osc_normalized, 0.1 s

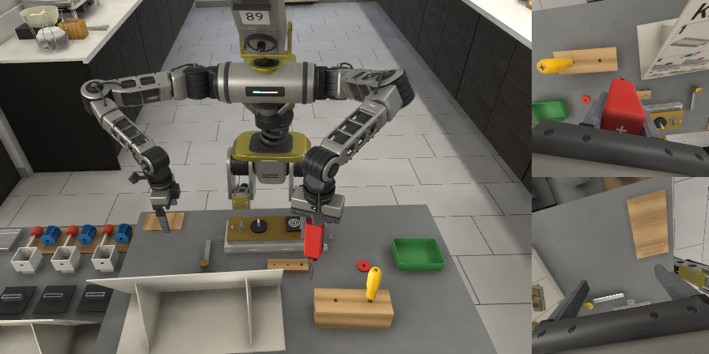R 353 -281 113, 0 0 -100, -100 -9 0, 110. L 540 151 249, 2 -1 -100, -26 -97 1, 42. Base. Camera 1195 113 948, -78 -9 -62, -9 100 -3

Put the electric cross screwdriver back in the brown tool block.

[0.000, 0.000, 0.000, 0.000, 0.000, 0.000, -0.99, 0.082, 0.106, -0.001, 0.012, 0.005, 0.121, 0.43, 0.000, 0.000, 0.000]
